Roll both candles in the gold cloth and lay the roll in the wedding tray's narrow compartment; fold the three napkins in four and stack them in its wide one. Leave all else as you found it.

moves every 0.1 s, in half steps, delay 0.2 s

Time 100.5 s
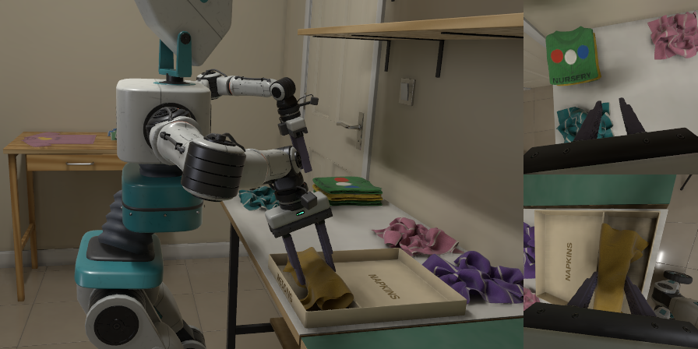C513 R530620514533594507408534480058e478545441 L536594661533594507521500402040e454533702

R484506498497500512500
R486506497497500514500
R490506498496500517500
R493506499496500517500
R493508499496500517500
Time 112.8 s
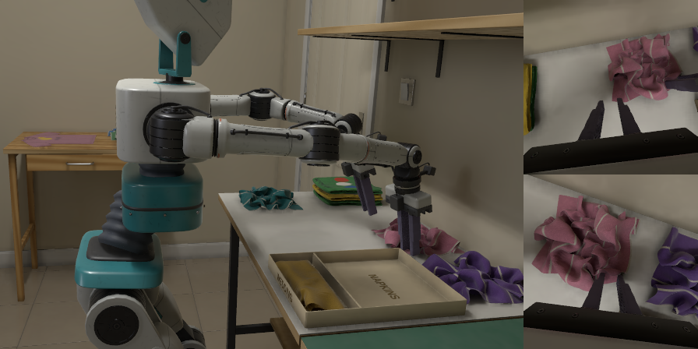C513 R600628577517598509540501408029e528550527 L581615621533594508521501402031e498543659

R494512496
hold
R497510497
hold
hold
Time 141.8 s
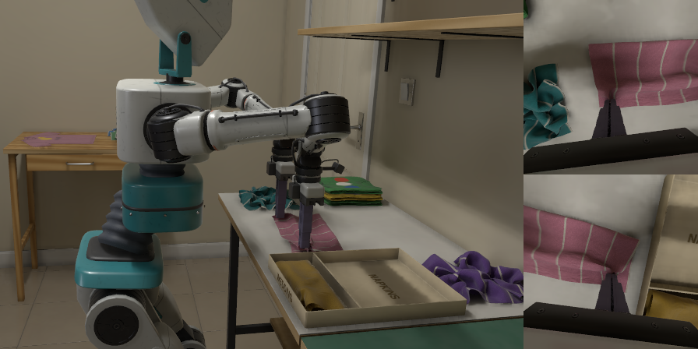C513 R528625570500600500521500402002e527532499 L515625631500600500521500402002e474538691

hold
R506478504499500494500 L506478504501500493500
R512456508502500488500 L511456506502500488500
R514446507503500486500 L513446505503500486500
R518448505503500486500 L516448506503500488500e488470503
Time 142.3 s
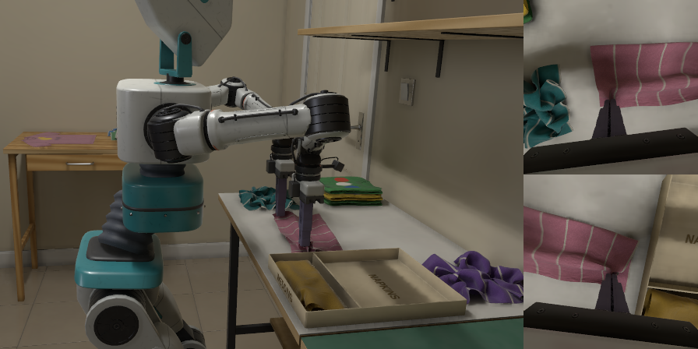C513 R529622570503600501521500402002e527531499 L516621631503600501521500402002e474537692

R526446509 L524442509
R532442512 L530436513
R536442513 L534434513500500500500
R536442513 L536434513
R535442511 L536434513
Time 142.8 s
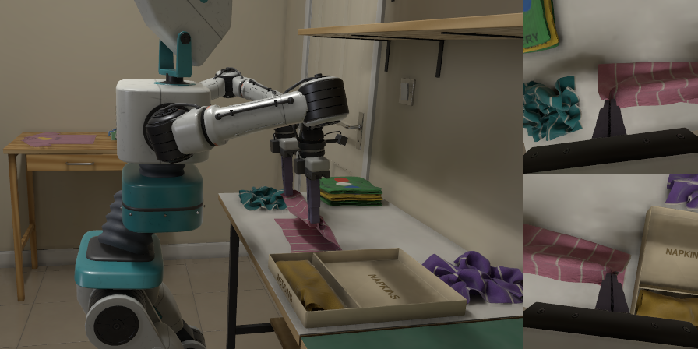C513 R535606573510599502521500402002e525524498 L522605634510599502521500402002e471530693

R535442511 L536434513e505472487
R536442513 L536432513e504468485
R536442513 L536434513
R541446513500500496500e493476518 L541440515502500495500
R548450514501500493500 L548446514503500492500
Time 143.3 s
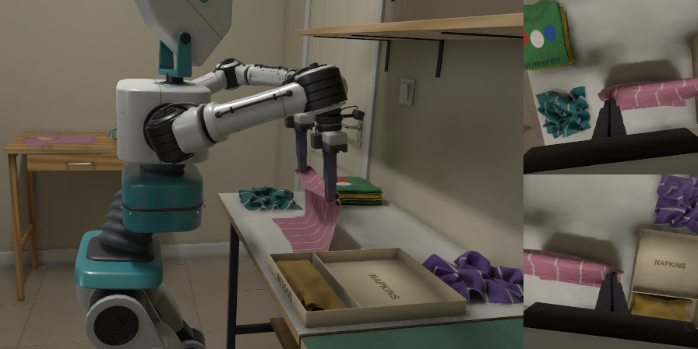C513 R545590576510599502521500402002e524519501 L532587637510599502521500402002e471523690

R550450515501500493500 L548448516501500493500
R550450515501500493500 L550448515501500493500
R550450515500500491500 L551448517503500492500
R549450513500502491500 L550448515503500492500
R549452513501502493500 L548446516501500493500
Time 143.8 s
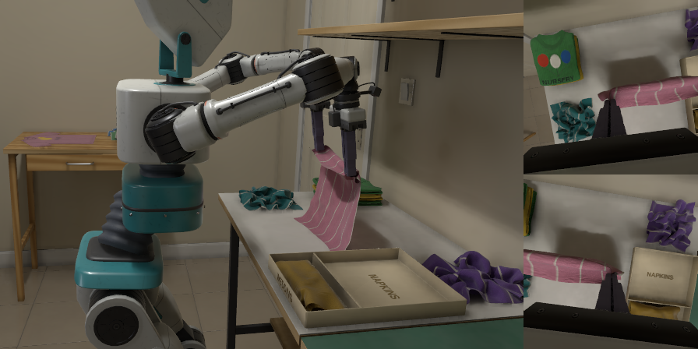C513 R558576580515599503522500402002e522514507 L545572641515599503521500402002e474518685

R550454515501500493500 L548450516501500493500e512478473
R547466512 L546466515502500495500
R542482510501500497500 L544480511
R499516494501500502500 L500502496498498501500
hold
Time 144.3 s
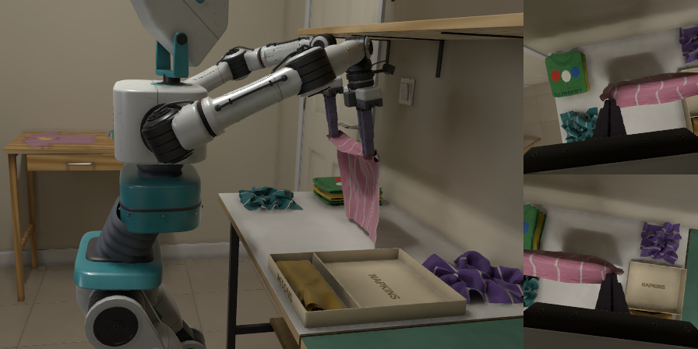C513 R569563585521598504522499402002e521512518 L554562645519598505519501402002e479515677

R496510491 L491498495497498499500
hold
L488496503499498498500
R499502503
hold
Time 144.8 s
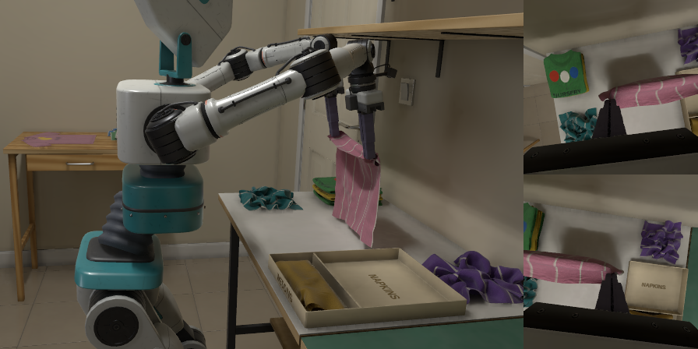C513 R568566583519598504522500402002e522512514 L554562644520598504520500402002e478514679

R500500500
R507498501 L506498504
R519498505 L518498507
R526500509 L528496510499498498500
R531502506499502498500 L537492510
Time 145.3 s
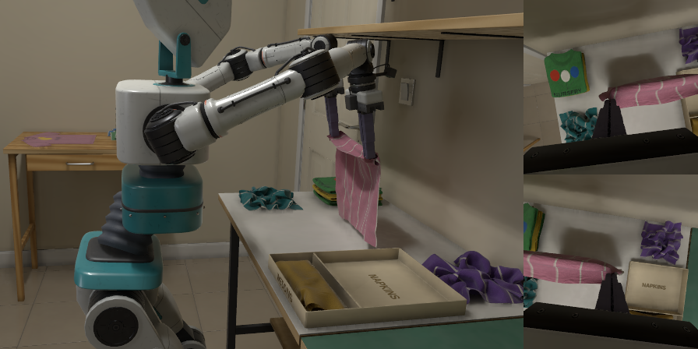C513 R569566584520598504522500402002e522513516 L555563645519598504520501402002e479515677

R530504504 L536488508
R527500506 L531486506499498498500
R527498506 L529484507500498496500
R498502496 L498500496500500500500
hold
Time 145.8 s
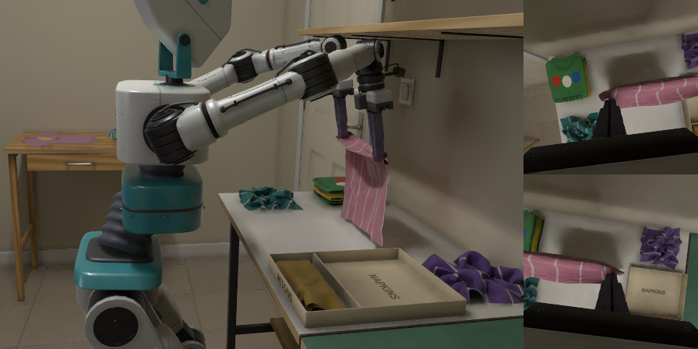C513 R576566586520598503521499402002e522514521 L562563648518598504521500402002e483516674

hold
hold
hold
hold
hold
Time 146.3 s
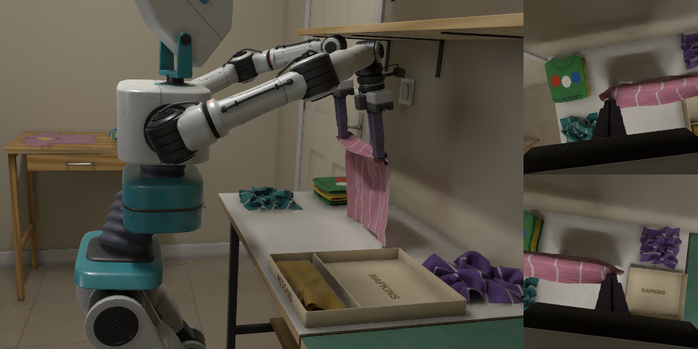C513 R575566586520598504521499402002e522513520 L561563647518598504521500402002e483516674

hold
hold
hold
hold
hold
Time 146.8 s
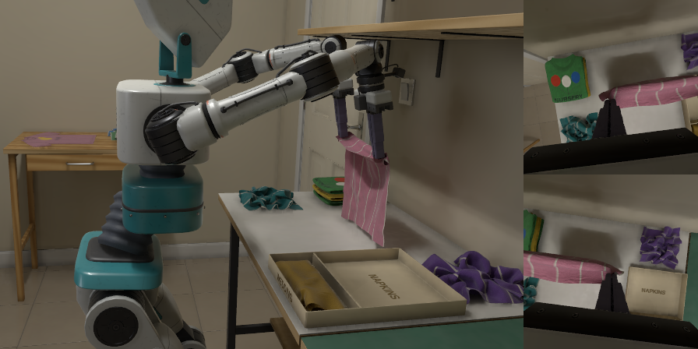C513 R575566586520598504521499402002e522514520 L561563647518598504521500402002e483516674

hold
hold
hold
hold
hold
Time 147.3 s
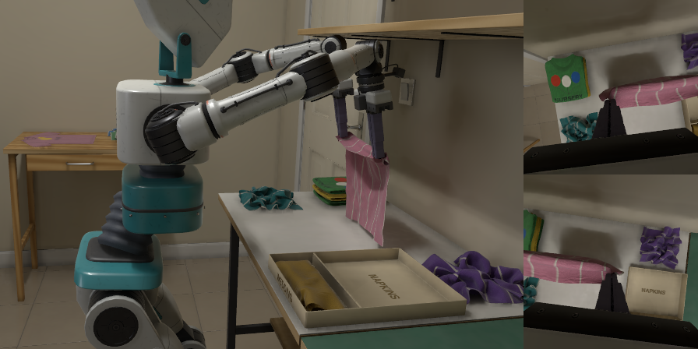C513 R575566586520598504521499402002e522514520 L561563647518598504521500402002e483516674

hold
hold
hold
hold
hold
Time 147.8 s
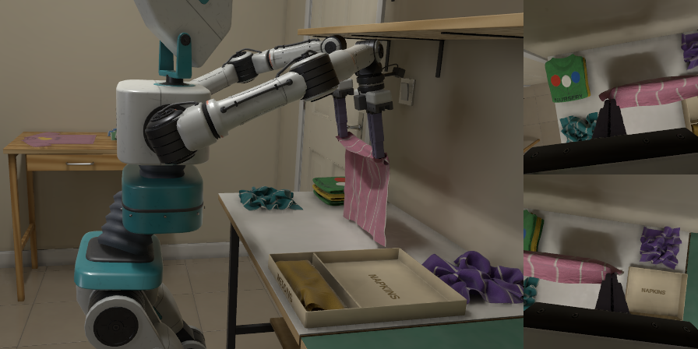C513 R575566586520598504521499402002e522514520 L561563647518598504521500402002e483516674

hold
hold
hold
hold
hold
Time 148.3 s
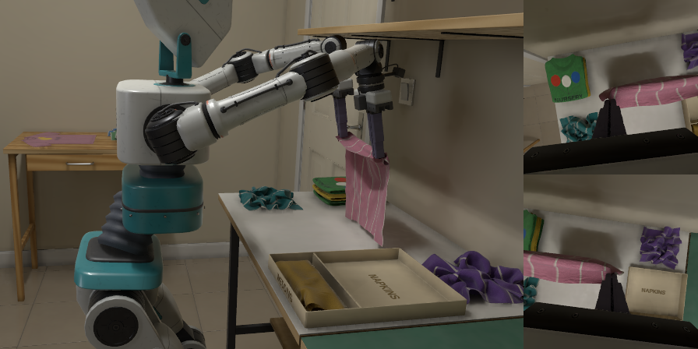C513 R575566586520598504521499402002e522514520 L561563647518598504521500402002e483516674

hold
hold
hold
hold
hold
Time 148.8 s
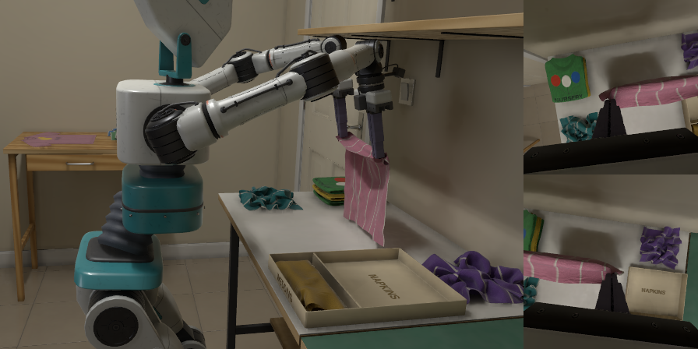C513 R575566586520598504521499402002e522514520 L561563647518598504521500402002e483516674

hold
hold
hold
hold
hold
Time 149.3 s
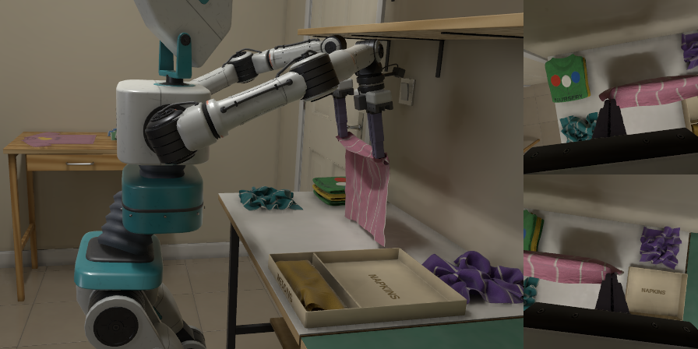C513 R575566586520598504521499402002e522514520 L561563647518598504521500402002e483516674

hold
hold
R492500497 L493500499
R485502496 L485500496
R481502495501500502500 L481500497501500497500
R481502495 L483500496
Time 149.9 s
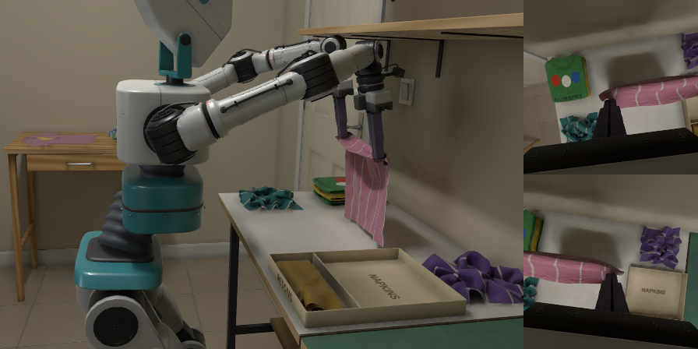C513 R574566585520598504521499402002e522513520 L561563647518598504521500402002e482516675

R482502495 L483502496
R482504495500500500500 L481502497500498500500
R478510494 L479508496
R473520494 L473516494
R473526492 L472522495500500500500
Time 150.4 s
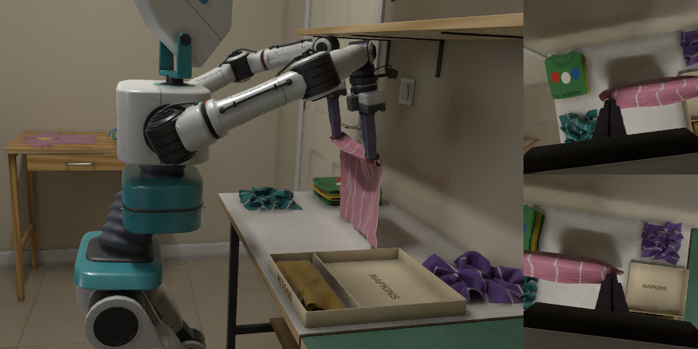C513 R569567584520598504521500402002e522513515 L556564646520598505521500402002e479516678

R473528492 L472522495
R469530494 L468530492e482504519
R466536491500500504500 L461538491499500503500
R466538491 L458540490500500504500
R466540493500500504500 L459542492498500505500
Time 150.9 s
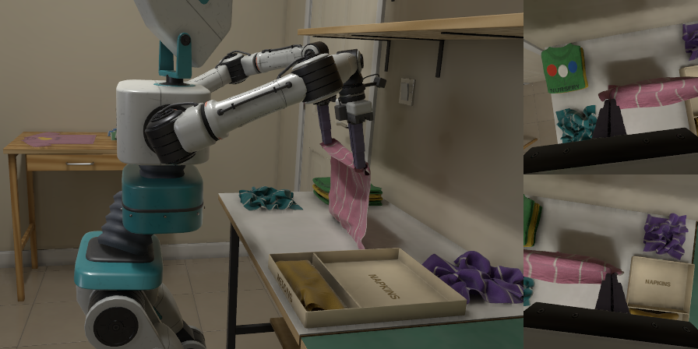C513 R561575582520598504521500402002e523515508 L547571643520598505521500402002e474518685

R464540492498500505500 L459544492498500505500
R464538492 L459542492500500504500
R466538491499500503500e501504487 L461540491500500504500
R466540491500500504500 L459542492500500504500
R466540493500500504500 L459542492500500504500
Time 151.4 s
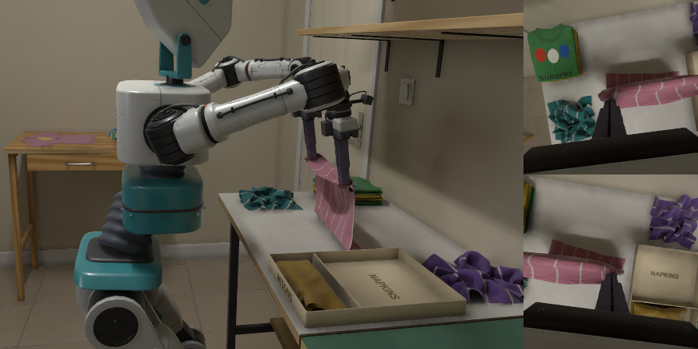C513 R551586580516599504521500402002e523518504 L536582641517599504521500402002e470523690

R466540491498500505500 L461542491
R464538492 L458542490498500505500
R464538492499500503500 L458542490e488510512
R466538491500500504500 L461540491499500503500
R466538493 L461540491500500504500
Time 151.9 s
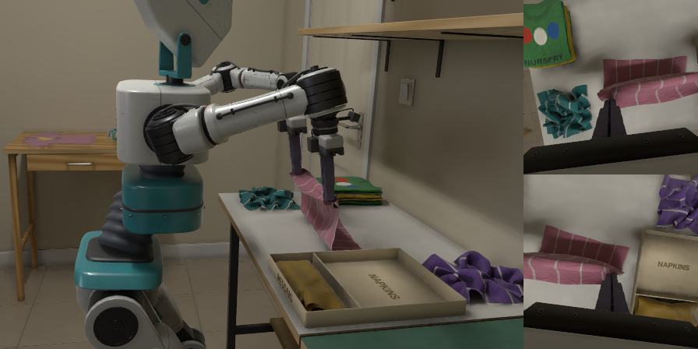C513 R543595578513599503521500402002e524520502 L526593638514599503521500402002e468526693

R466540493499500503500 L459542492
R466540493497500503500 L459542492500500504500
R471534493498500505500 L464538492498500505500
R478528494501500506500 L471534493498500505500
R479528496501500506500e502508499 L473530494498500505500
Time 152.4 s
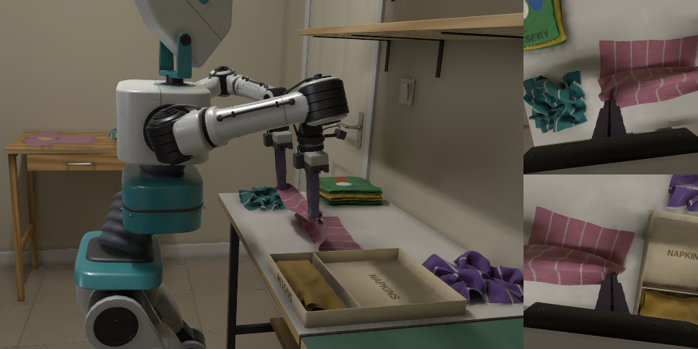C513 R533606576510599502521500402002e525524501 L515604636511599503521500402002e465530696

R479528496498500505500 L473530494499500507500
R481526495498500505500 L473532494
R481528495498502505500 L473532492500500504500
R480528494498502505500 L473530492499500507500e504506498
R478528494498500505500 L473530494499500507500
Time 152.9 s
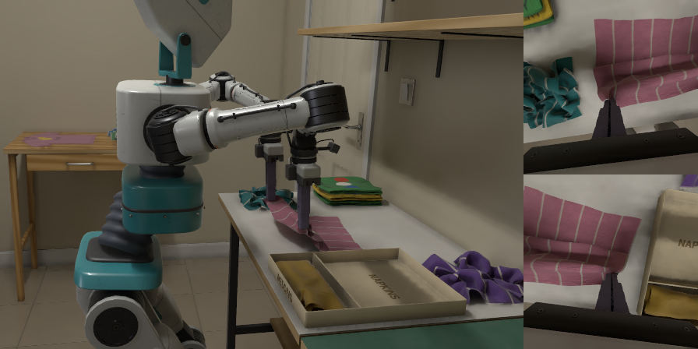C513 R527614575505600501522500402002e526527501 L507613634506600501521500402002e465534697

R481528495500500504500 L473532494498500505500
R481526497500500504500 L473530494500500504500
R486522497500500504500 L481524495
R490516498 L488516497
R495514498 L490514498
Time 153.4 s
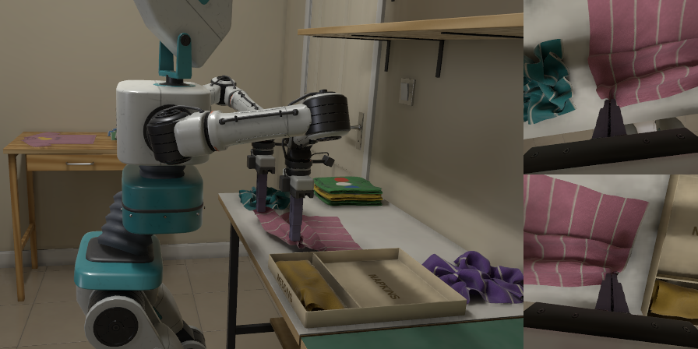C513 R522621573500600500521500402002e527532502 L500621632500600500521500402002e466537697

R495514498 L491514500
R496514500 L491514500
R496512500 L490512498
R496508500 L495508498
hold
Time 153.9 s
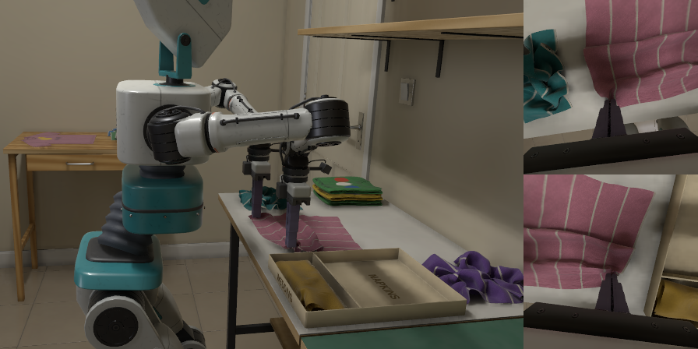C513 R520626573499600500521500402002e528534502 L497626632500600500521500402002e466539697

hold
hold
R502502499
R502506499499500498500
R500506500
hold
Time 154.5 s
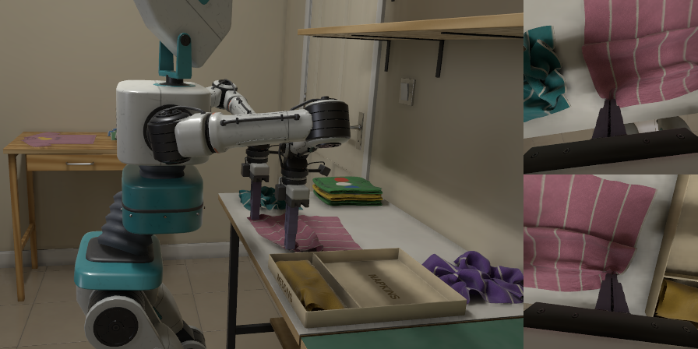C513 R519627573500600500521500402002e528535503 L496627631500600500521500402002e466540697

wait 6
R500502500
hold
R500504500
hold
R500502500500500500510
R501500497500500500506
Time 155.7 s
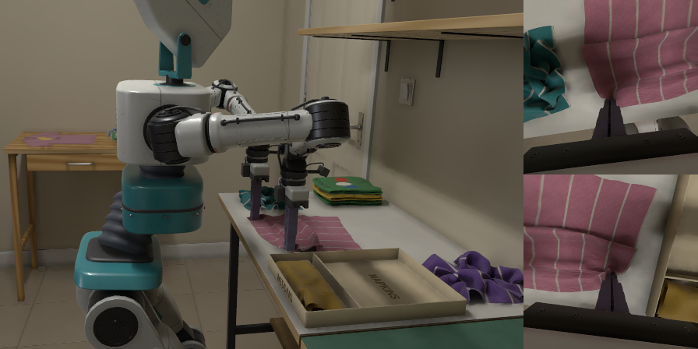C513 R519628573500600500521500402002e528535503 L496627631500600500521500402002e466540697

R501500497500500500511
R503500497
R502500495500500500514
hold
R500500496500500500520
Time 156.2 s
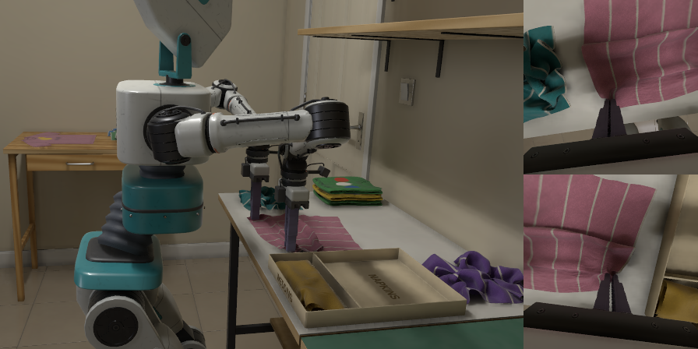C513 R520628572500600500521500402006e528535503 L496627631500600500521500402002e466540697

R500500496
R502500495500500500506
hold
R500502496
hold
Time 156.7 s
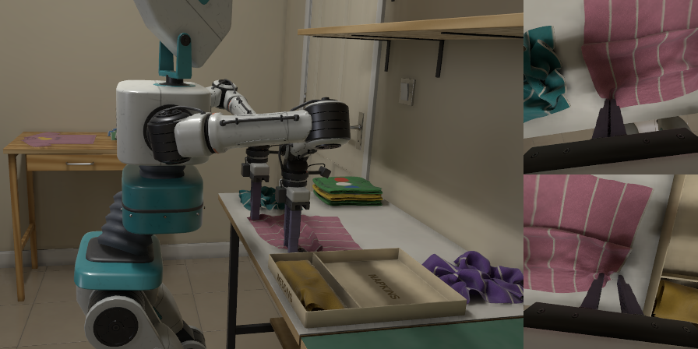C513 R520628571500600500521500402032e528535501 L496627631500600500521500402002e466540697

R499504498
R496504500
R488504497
R483504496
R482504495
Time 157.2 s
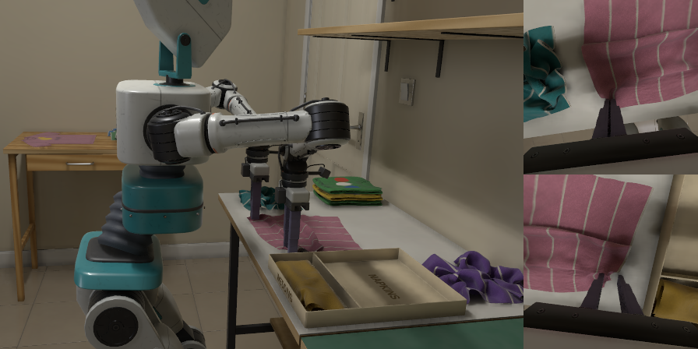C513 R519628571500600500521500402032e528535500 L496627631500600500521500402002e466540697

R482504495
R482504495
R482504495
R483504496
R483504496
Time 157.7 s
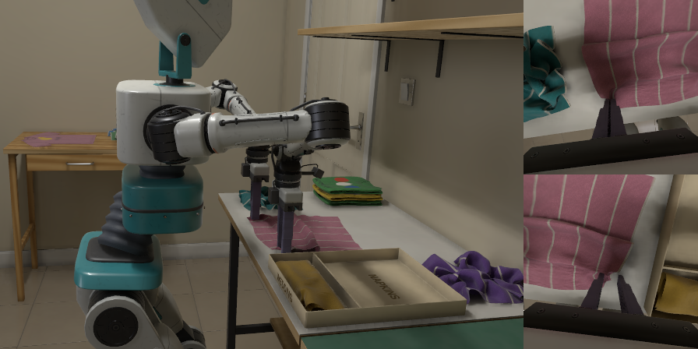C513 R515628570501600500521500402032e528535500 L496627631500600500521500402002e466540697

R482504495
R488504497
R495504498
hold
hold
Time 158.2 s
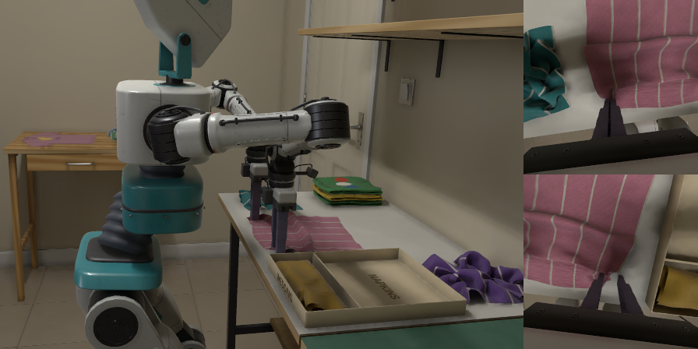C513 R512628569501600500521500402032e528535500 L496627631500600500521500402002e466540697

R499490498
R498480496
R498474496
R497472497
R499470498
R499474498
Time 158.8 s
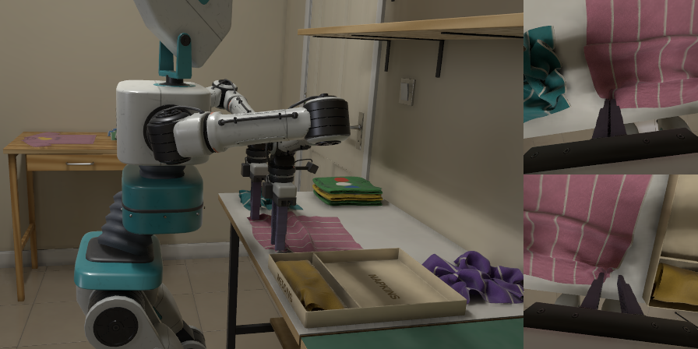C513 R511623568500600500521500402032e527532499 L496627631500600500521500402002e466540697

R500484500501498502500
hold
hold
hold
R496504502500488500500
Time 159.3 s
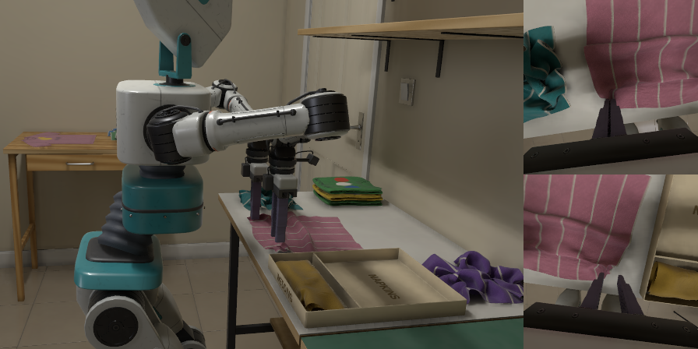C513 R511619568499600500522500402032e526530497 L496627631500600500521500402002e466540697

R493506503500476500497
R493508505499470498500
R493508505499470498500
R491508504500470500500
R491506504500470500500
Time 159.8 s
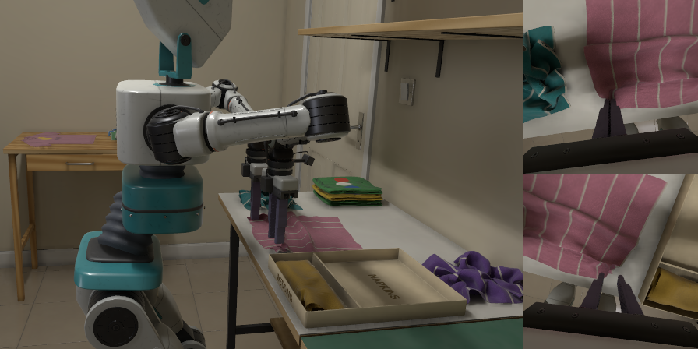C513 R510621569500600500541500409029e527531499 L496627631500600500521500402002e466540697

R491506504500470500500
R491508504500470500496e501500513
R491508504500470500500e501498513
R493508505500474500500
R496512502500484500500
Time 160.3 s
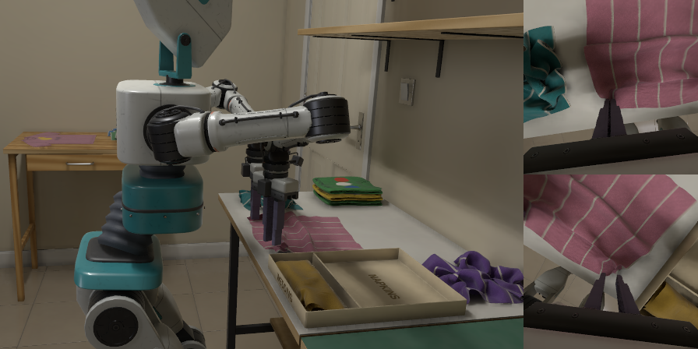C513 R507623570500600500563500423025e527532501 L496626631500600500521500402002e466540697

R500518500
R500520500
R500520500
R500512500
hold
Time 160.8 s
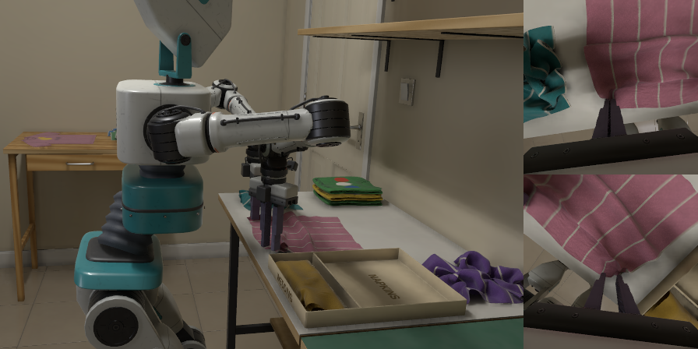C513 R507627570500600500571500429025e528534503 L496627631500600500521500402002e466540697

hold
R498496501500498500500
R499492503
R502494504
R505498507
R502502506
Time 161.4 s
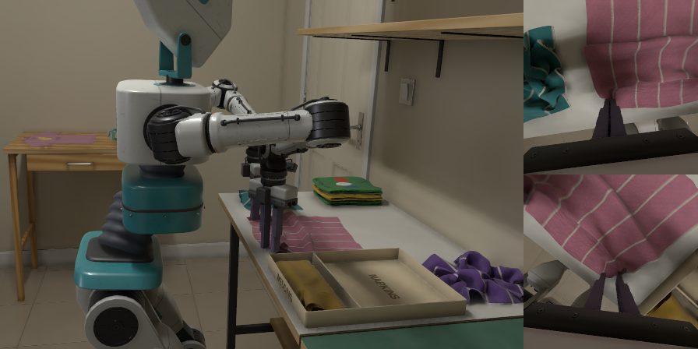C513 R506627571500600500571500430025e528535503 L496627631500600500521500402002e466540697

R501506502
hold
hold
hold
R500502500
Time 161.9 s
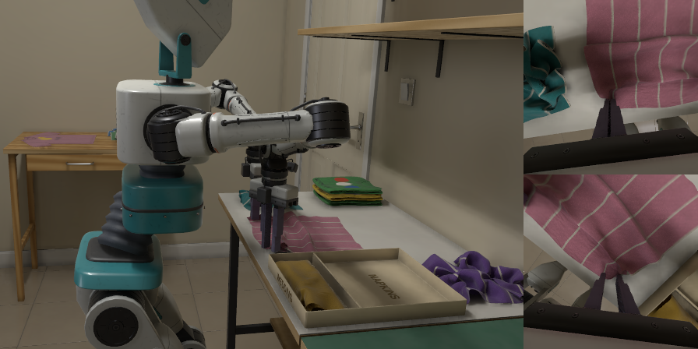C513 R507627571500600500571500430025e528535504 L496627631500600500521500402002e466540697

R500504500
R500506500
R500506500
R500506500
hold
hold
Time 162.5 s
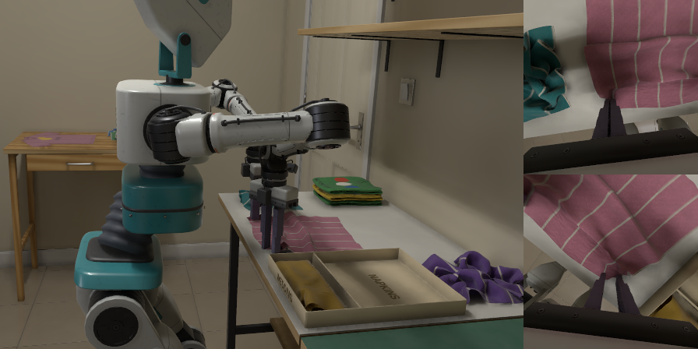C513 R507628571501600500571499430025e528535504 L496626631500600500521500402002e466540697

R500506500501500502500
R500506500501500502496
hold
hold
hold
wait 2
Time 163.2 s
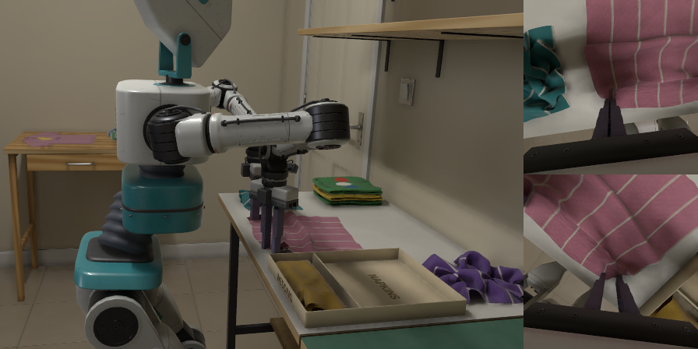C513 R507628571500600500571500430024e528536504 L496627631500600500521500402002e466540697

R497504499500500500495
hold
hold
hold
R500504500499500503496
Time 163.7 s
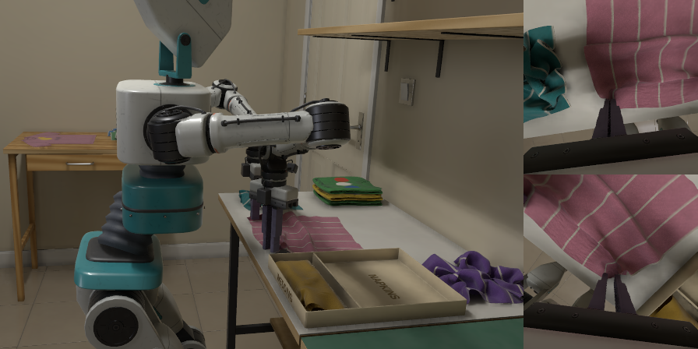C513 R507628572501600500571500430016e528536504 L496627631500600500521500402002e466540697

hold
R500506500
hold
R499504498500500500497
R499504498500500500497
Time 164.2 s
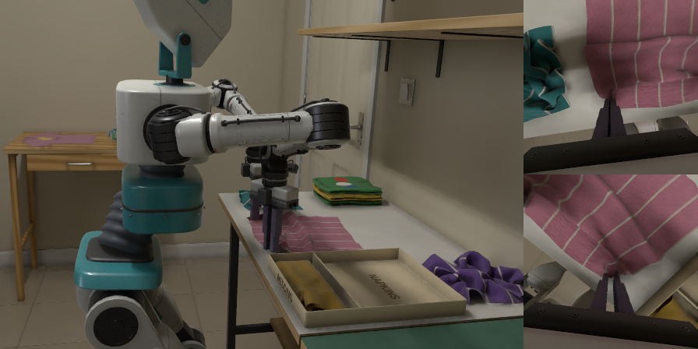C513 R507628572500600500571500430012e528536504 L496626631500600500521500402002e466540697

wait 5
R498506501
hold
R497504499500500500497
hold
hold
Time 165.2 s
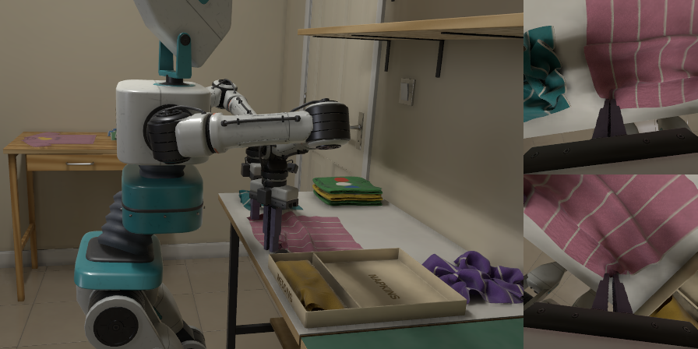C513 R507628572501600500571500429009e528536504 L496627631500600500521500402002e466540697

hold
R499506498499498503504
R499506498499498503495
hold
hold
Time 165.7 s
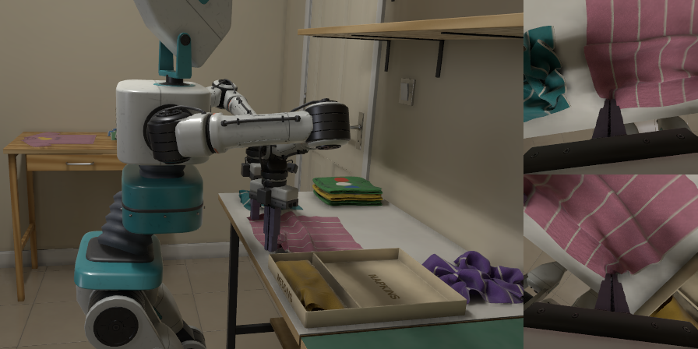C513 R507628572500600500571500430003e528536504 L496626631500600500521500402002e466540697

hold
R499504498
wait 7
R497492499500506500500 L500490500
R497480497500512500500 L500478500
R497470497500514500500 L500474500498500501500
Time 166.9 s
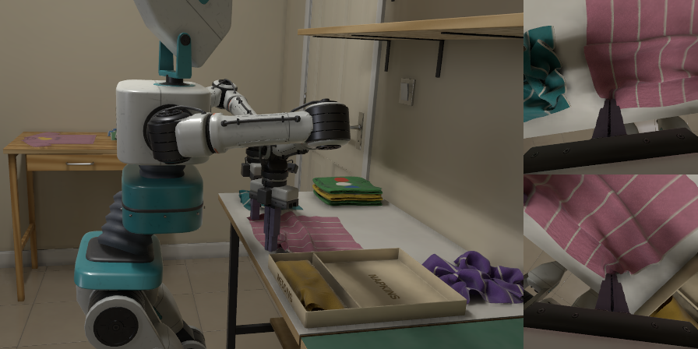C513 R507628571500600500571500430002e528535504 L496626631500600500521500402002e466540697

R497470497498512501500 L498476501
R496470500498512501500 L500476500
R498468501500514500500 L500472500
R504452498500512500500 L503454501
R508434499500512500500 L507436501
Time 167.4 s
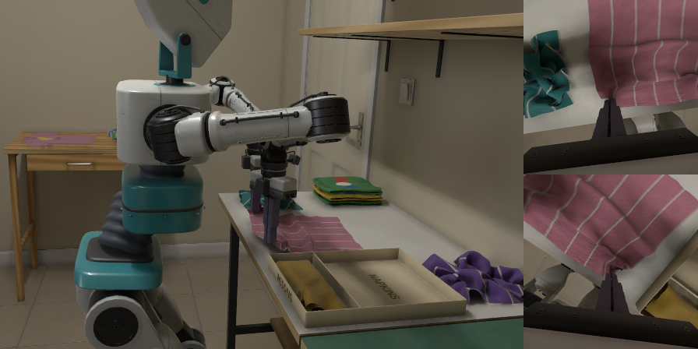C513 R506621571500600500563500422002e527532503 L496620631500600499521499402002e464537698

R510428502500512500500 L507428501
R512428502500512500500 L507426501
R512426502498512501500e485460491 L507426501e493462494
R512426502498512501500e483458492 L507428501
R512426502500510500500e484464494 L507428501
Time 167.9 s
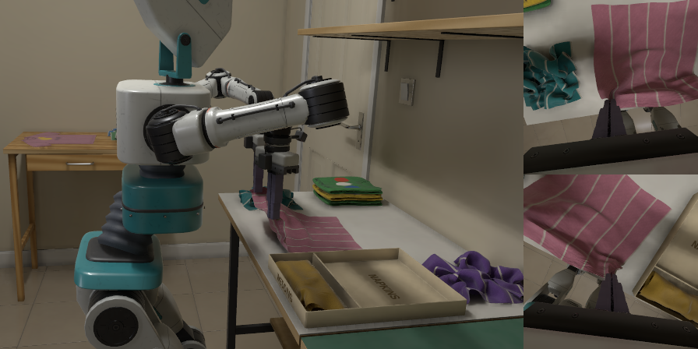C513 R508604571500600500553500416002e525524499 L498603632500600499521499402002e462531698

R512426502500510500500e486468493 L507428501
R511428500e485470496 L509428500
R509432500499502498500e485472496 L507430501501500497500
R507430501e486472497 L507430501
R506430499501500497500e485470500 L506430499501500497500
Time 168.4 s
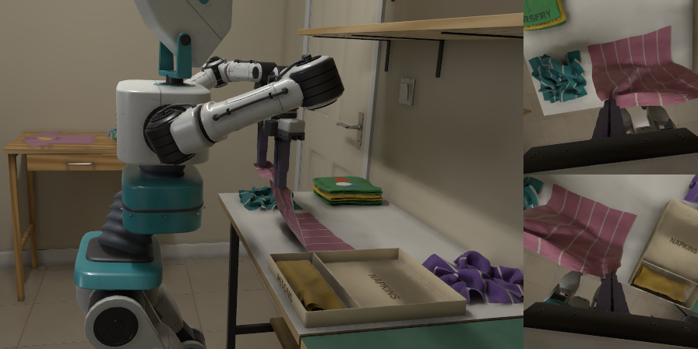C513 R511584571500600500546500411002e521514497 L500583632500600499521499402002e460522696

R508430499500500496500 L506430499
R509430500 L506430499501500497500
R509432500499500498500 L507430501501500497500
R509432500501500497500 L507430501501500497500
R508430499 L506430499501500497500
